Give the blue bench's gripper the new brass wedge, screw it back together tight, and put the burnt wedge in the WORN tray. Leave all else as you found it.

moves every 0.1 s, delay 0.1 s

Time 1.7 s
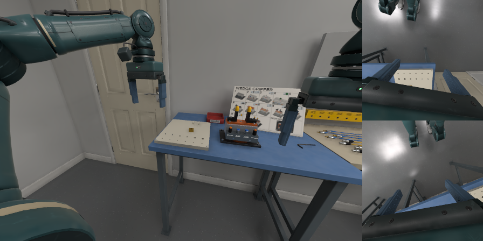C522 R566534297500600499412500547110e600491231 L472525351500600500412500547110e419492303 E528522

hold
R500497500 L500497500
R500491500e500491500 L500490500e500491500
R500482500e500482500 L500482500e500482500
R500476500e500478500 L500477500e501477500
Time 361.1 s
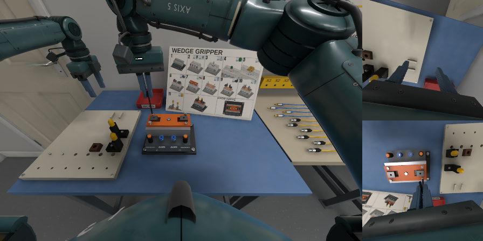C543 R474551333499600503401500484004e544507305 L410566368499600500501500600069e397514294 E500543

R497501500500545500500
R496501500500554500500
R497501501500555500500
R497501502499555500500
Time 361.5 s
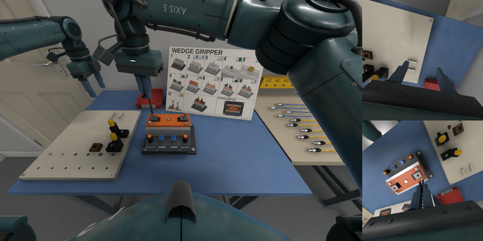C543 R473551333502600503412500547004e541505303 L410566368499600501501500600069e397515294 E500543

R498501502499555501500e493493495
R498501502500555500500
R498501503500555500500
R499501503500555500500
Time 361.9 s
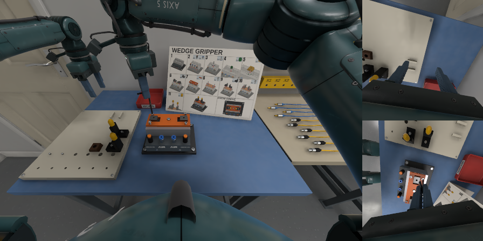C543 R472551334503600500475500597004e538503301 L410566368499600500501500600069e397514294 E500543

R500501503500555500500
R501501503500555500500
R501501503500556500500
R502501502500556500500e500491495
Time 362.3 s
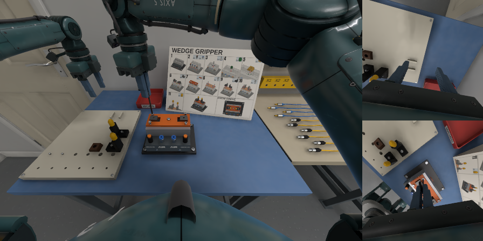C543 R473551335503600498555500584004e537501300 L410566368499600501501500600069e397514294 E500543

R503501502500555500500
R503501501500555500500
R503501501500555500500
R503501500500555500500
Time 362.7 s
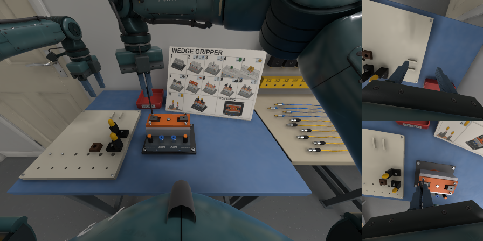C543 R474551336500600497599500516004e538497298 L410566368499600501501499600069e397514294 E500543

R503501499500555500500
R503501499499555500500
R503501498499555500500
R502501497499555500500e498485488
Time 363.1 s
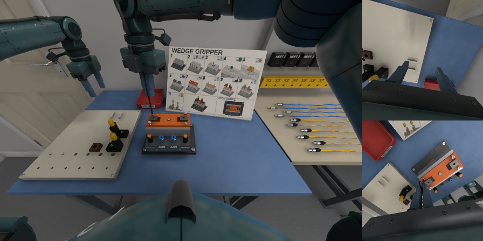C543 R475551336498600498578500438004e540493295 L410566368499600500501500600069e397514294 E500543

R501501497500555500500
R500501497500555500500
R500501497499555500500
R499501497499555500500
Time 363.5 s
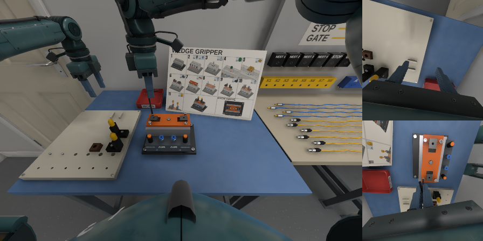C543 R476551335497600500507500400004e537487290 L410566368499600500501500600069e397514294 E500543

R499499497500547500500
R499494499500509500500
R500489502500468500500e504503505
R501491503499448500500
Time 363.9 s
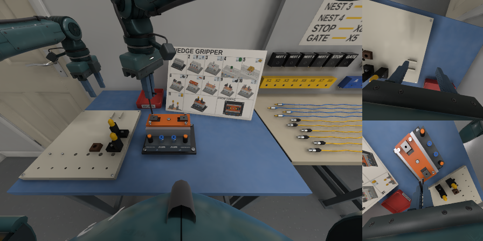C543 R476550334497600501471500404004e536485288 L410566368499600500501500600069e397514294 E500543

R500497503500445500500
R499500504500445500500
R499499504501445500500
R498500502501445500500
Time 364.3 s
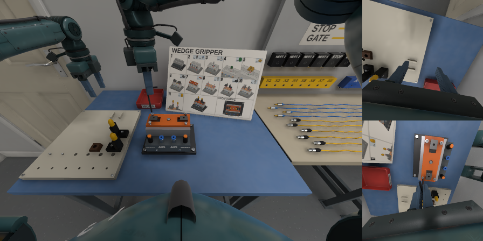C543 R476548335497600498551500414004e539491293 L410566368499600501501499600069e397514294 E500543

R497500502500445500500
R497500502500445499500
R497500501500444500500
R497500499500444500500e496507503
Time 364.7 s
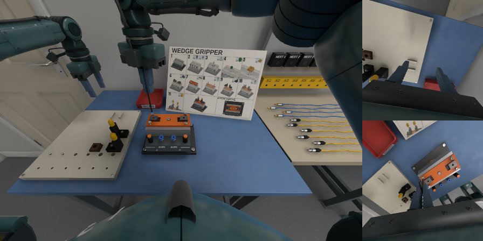C543 R475548336500600497598500480004e538496297 L410566368499600500501500600069e397514294 E500543

R497500499501445500500
R497500499501445500500
R497501499500445500500
R498501498500444500500
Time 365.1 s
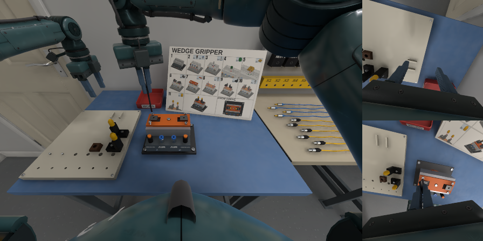C543 R473548336502600498581500559004e536499299 L410566368499600500501500600069e397514294 E500543

R498500497500444500500
R499499496500445500500
R500500496500445500500
R500500497501445500500e504502503
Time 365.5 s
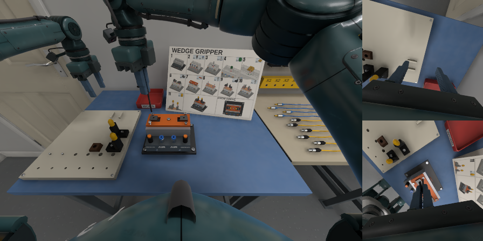C543 R472548334503600499510500599004e538502300 L410566368499600501501500600069e397514294 E500543

R501500497500445499500
R501500497500445499500
R502501497500444500500
R503500498500444500500
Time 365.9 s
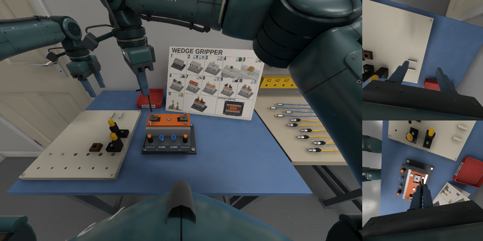C543 R473548333502600502433500574004e540504302 L410566368499600500501500600069e397514294 E500543

R503500499500445500500
R503500499500445500500e507504504
R503500500500448499500
R502500500500467499500
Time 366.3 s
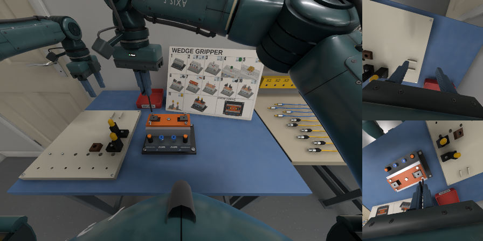C543 R474548333500600503400500501004e543506304 L410566368499600500501500600069e397514294 E500543

hold
hold
R500500500500500500500
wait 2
R500504500500499501500
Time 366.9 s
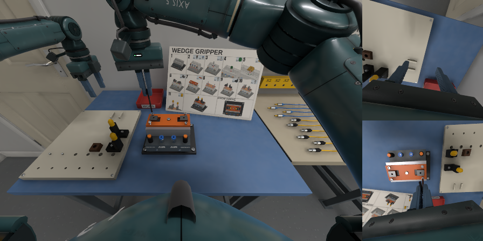C543 R474548333500600503402500482004e543506304 L410566368499600500501500600069e397514294 E500543

R500508500500498501500
R500509500500500501500
R500507500500506500500
R498504499500525500500
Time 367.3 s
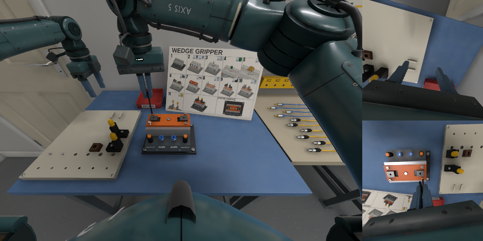C543 R475551333499600503402499482004e545508305 L410566368499600500501500600069e397514294 E500543

R497501499500545500500
R496501500500554500500
R496501501499555501500
R497501502499555501500e492492494
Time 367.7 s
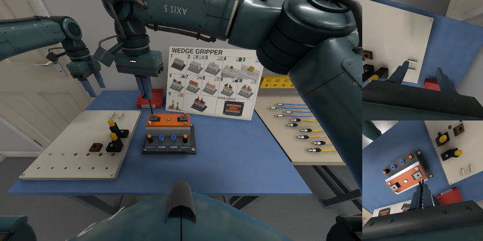C543 R473551333502600504411500546004e541505303 L410566368499600501501500600069e397514294 E500543

R497501502500555501500
R498501502500556500500
R499501503500555500500
R500501503500555500500
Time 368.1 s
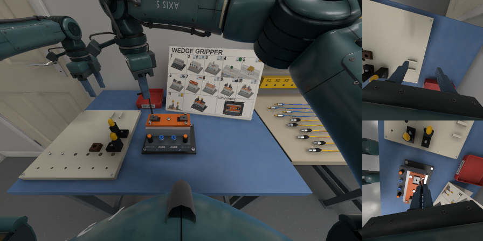C543 R473551334503600501474500597004e538503301 L410566368499600500501500600069e397514294 E500543

R500501503500555500500
R501501503500555500500
R502501503500555500500
R502501503500556500500
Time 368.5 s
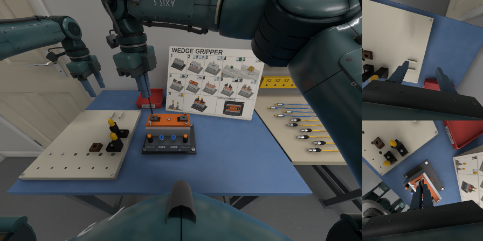C543 R473551335503600498554500584004e537501300 L410566368499600501501500600069e397514294 E500543

R503501502500556500500e500491495
R503501501500555500500
R503501501500555500500
R504501500499555500500
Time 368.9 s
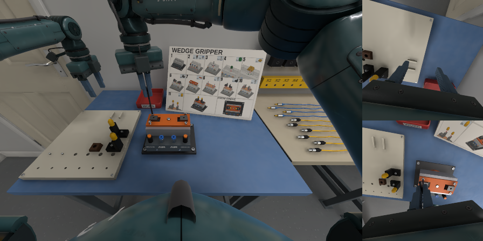C543 R474551336501600497599500517004e538497298 L410566368499600501501499600069e397514294 E500543

R504501499499555500500
R503501498499555500500
R502501498499555499500
R502501497499556499500e498485489
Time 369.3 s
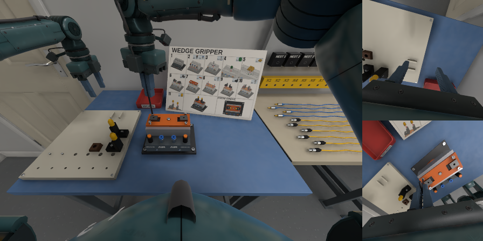C543 R475551336498600497579500438004e539493296 L410566368499600500501500600069e397514294 E500543

R501501497500556500500
R501501496500555500500
R500501497499555500500
R499501497499555500500
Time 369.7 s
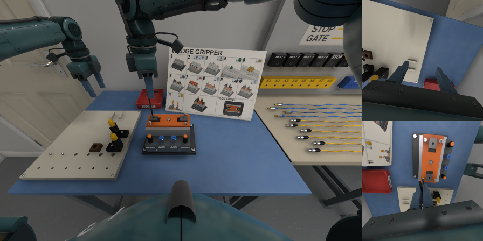C543 R476552335496600500507500400004e538487290 L410566368499600501501500600069e397515294 E500543

R499500497500547500500
R500494499500509500500e497496494
R500489502499468500500e503504504
R500491503499448500500
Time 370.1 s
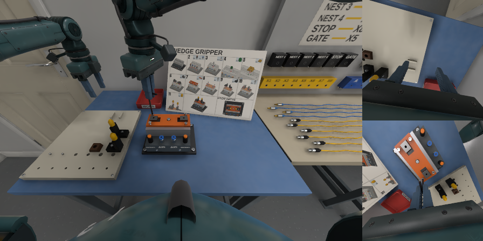C543 R476550334497600501472500404004e537485288 L410566368499600500501500600069e397514294 E500543

R500497504500445500500
R500499504501445500500
R499499503501445500500
R498500502500445500500
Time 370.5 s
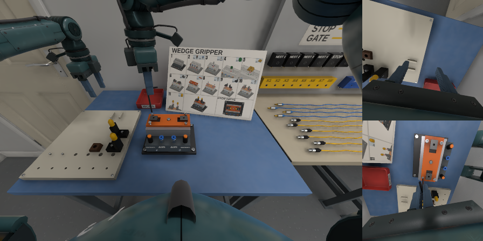C543 R476548335497600498551500414004e539491294 L410566368499600501501500600069e397514294 E500543

R497500502500445500500
R497500502501444500500
R497500501501444500500
R497501500500445499500
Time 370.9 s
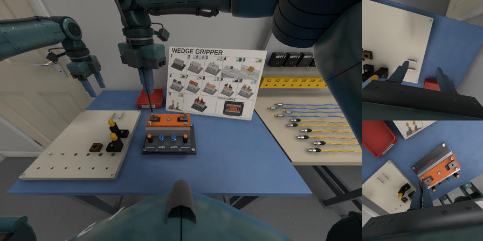C543 R475548336499600497598500481004e538496297 L410566368499600501501500600069e397514294 E500543

R496501499500445499500
R497500499500445500500e496505502
R498500498500445500500
R498500497500444500500
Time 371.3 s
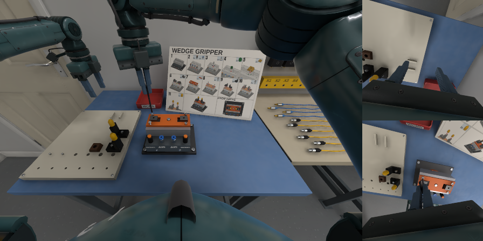C543 R473548336503600497581499559004e536499299 L410566368499600500501500600069e397515294 E500543

R498500497500444500500
R499500497500445500500
R499500497500445500500
R500500497500445500500
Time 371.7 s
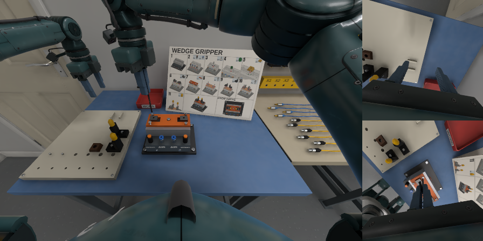C543 R473549334504600500510500599004e537502300 L410566368499600500501500600069e397515294 E500543

R501500497500444500500
R502500497500444500500e508502503
R502500497500445500500
R502500498500445500500
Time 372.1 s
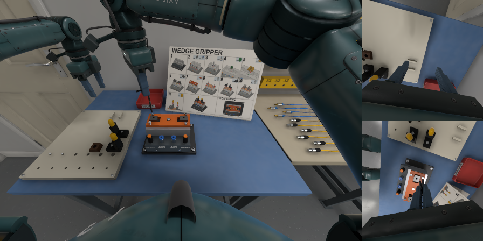C543 R473548333502600503433499574004e541503302 L410566368499600500501500600069e397514294 E500543

R503500499500445499500
R504500499500445499500
R503500499500448500500
R501500500500468500500
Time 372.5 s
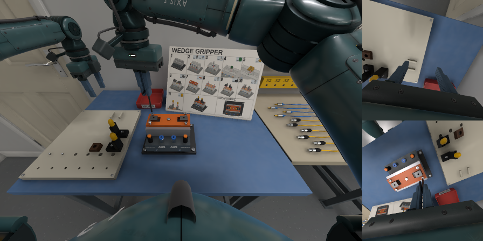C543 R474548332500600503400500501004e544506304 L410566368499600500501500600069e397514294 E500543

R501500500500489500500
R500500499500498500500
R500500500
hold
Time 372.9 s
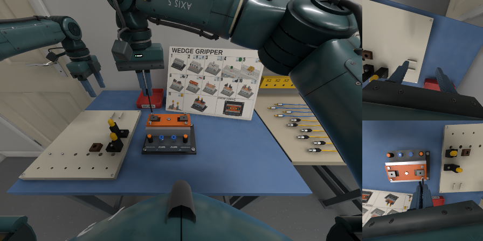C543 R475548333499600503402499482004e544507305 L410566368499600500501500600069e397514294 E500543

R500501500
R500504500500499500500
R500508501500498499500
R499509501500500499500
R499507500500506500500
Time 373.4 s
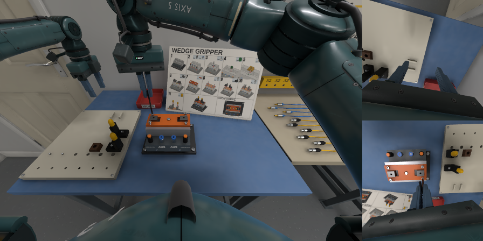C543 R475551333500600503402500480004e544508305 L410566368499600500501500600069e397514294 E500543

R498504500500525500500
R497502500500545500500e494492495
R497502501500554500500
R497502501500555501500
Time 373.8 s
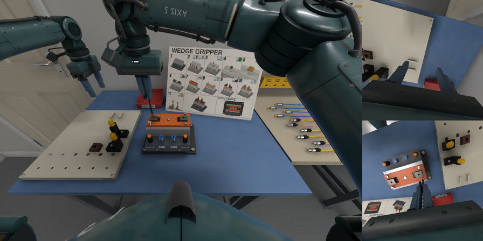C543 R474552333501600504403500526004e542506304 L410566368499600501501499600069e397514294 E500543

R497502502500556501500
R497502502500556501500
R498502503500556500500
R498501503500556500500
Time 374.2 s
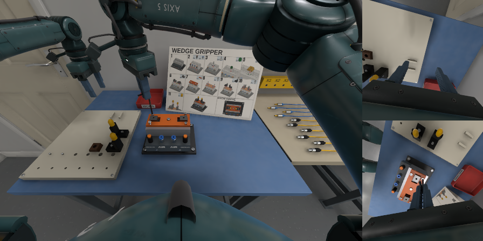C543 R473552334503600502454500589004e538504302 L410566368499600500501500600069e397514294 E500543

R499501503500556501500e495494496
R500501503500555501500
R501501503500555501500
R501501503500555500500
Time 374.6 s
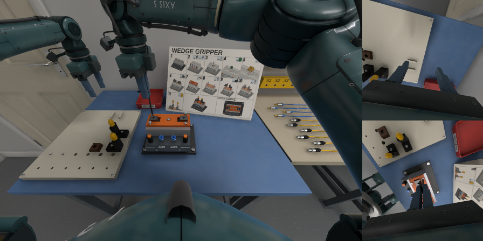C543 R473552335503600499535500594004e537502300 L410566368499600501501499600069e397514294 E500543

R502501503500555500500
R502501503500555500500
R503501502500556500500e502491495
R503501501500556500500
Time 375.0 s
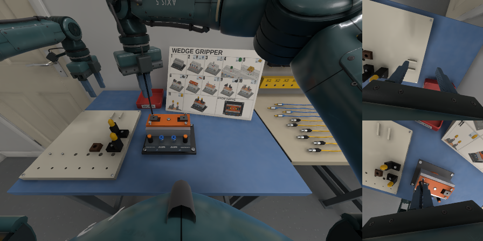C543 R473552336501600496593500538004e537499299 L410566368499600501501500600069e397515294 E500543

R503501500500555500500
R503501500500555500500
R503501499500555500500
R503501498500555500500e502486491
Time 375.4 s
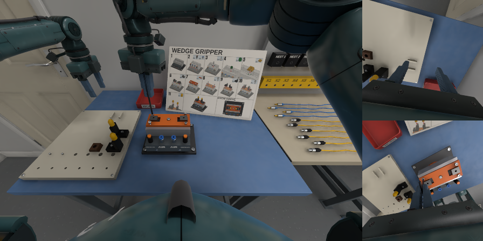C543 R475552336498600497590500457004e539495297 L410566368499600500501500600069e397514294 E500543

R502501498500555500500
R501501498500555500500
R501501497499556500500
R500501497499556500500
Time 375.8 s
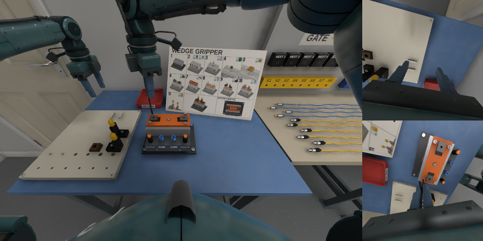C543 R476552335497600499529500404004e539489292 L410566368499600501501500600069e397514294 E500543

R499501497500556500500
R499501497500552500500e489487483
R499501498500533500500
R499501500500513500500
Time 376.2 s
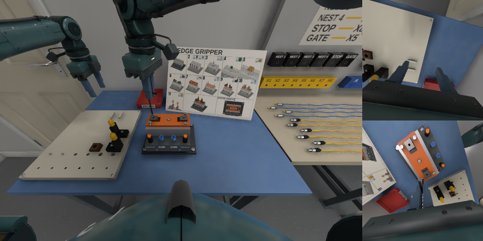C543 R476552334497600501455500411004e535484286 L410566368499600500501500600069e397514294 E500543

hold
hold
R500501500501496500500
R500499501501491500500
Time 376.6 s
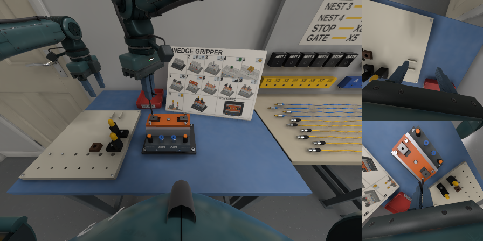C543 R476552334497600501452500412004e535484286 L410566368499600501501500600069e397514294 E500543

R500494501500492500500
R500490502500493500500
R501490502501476500500
R501495501500456500500
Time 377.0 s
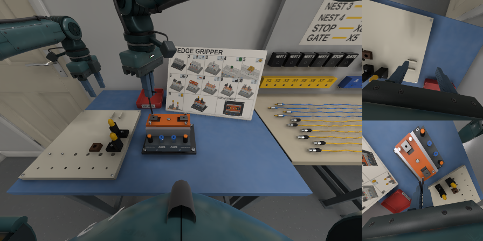C543 R476549334497600501465500406004e537485287 L410566368499600500501500600069e397514294 E500543

R500498500500447500500
R499498500500446500500
R499498498500446499500
R499498498500446499500
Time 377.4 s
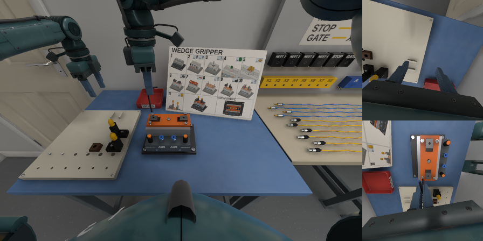C543 R476548334497600498542500409004e539490293 L410566368499600501501499600069e397514294 E500543

R498497497500445500500
R497497496500445500500
R497497495501445500500e498505504
R496498493500445500500e498504503
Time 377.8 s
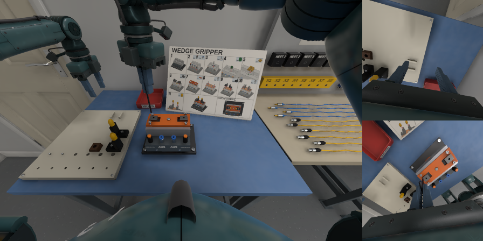C543 R475546333499600496595500469004e539493296 L410566368499600500501500600069e397514294 E500543

R496497493500445500500e498506504
R497498493500446500500e499506504
R498498493500446500500
R498498493500445500500
